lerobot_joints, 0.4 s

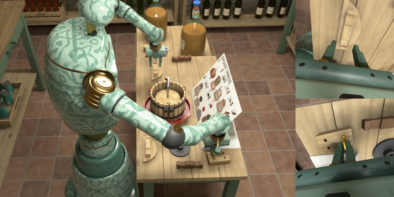R joints 72 40 -92 71 -125 81 104, 533 -296 60, 1 0 -100, -100 6 -1, 7. L joints 67 68 -90 108 93 -80 -33, 392 363 86, 0 1 -100, 99 -17 0, 43. Torso joints 363. Base. Camera 69 -1198 1366, 12 70 -70, 98 -18 -1
{"right_j1.pos": 72.5, "right_j2.pos": 39.8, "right_j3.pos": -91.7, "right_j4.pos": 70.5, "right_j5.pos": -125.0, "right_j6.pos": 80.6, "right_j7.pos": 103.7, "right_grip.pos": 6, "left_j1.pos": 66.6, "left_j2.pos": 68.3, "left_j3.pos": -90.2, "left_j4.pos": 107.6, "left_j5.pos": 92.7, "left_j6.pos": -80.1, "left_j7.pos": -33.3, "left_grip.pos": 39, "t1.pos": 362.5, "forward.pos": 0.0, "left.pos": 0.0, "turn_left.pos": 0.0}

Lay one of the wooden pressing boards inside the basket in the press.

{"right_j1.pos": 76.1, "right_j2.pos": 42.2, "right_j3.pos": -92.1, "right_j4.pos": 75.9, "right_j5.pos": -125.3, "right_j6.pos": 84.7, "right_j7.pos": 103.6, "right_grip.pos": 0, "left_j1.pos": 66.6, "left_j2.pos": 68.3, "left_j3.pos": -90.2, "left_j4.pos": 107.6, "left_j5.pos": 92.7, "left_j6.pos": -80.1, "left_j7.pos": -33.3, "left_grip.pos": 39, "t1.pos": 362.5, "forward.pos": 0.0, "left.pos": 0.0, "turn_left.pos": 0.0}
